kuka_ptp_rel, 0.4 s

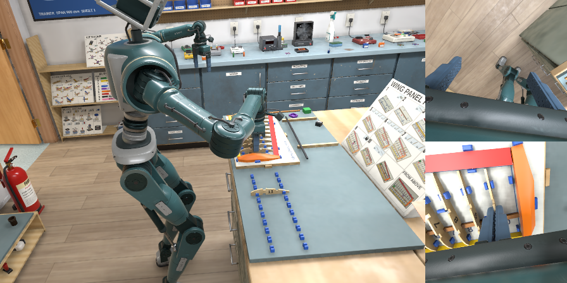R joints 61 53 -71 116 -108 94 69, 399 -222 50, 0 -1 -100, -17 -98 1, 2. L joints 95 93 -83 115 -86 101 -134, 333 445 193, 0 1 -100, 40 -92 -1, 110. Torso joints 425. Base. Camera 60 -1142 637, 16 86 -49, 97 -22 -6

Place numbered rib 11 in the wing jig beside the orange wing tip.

R: GRIP(13.7)
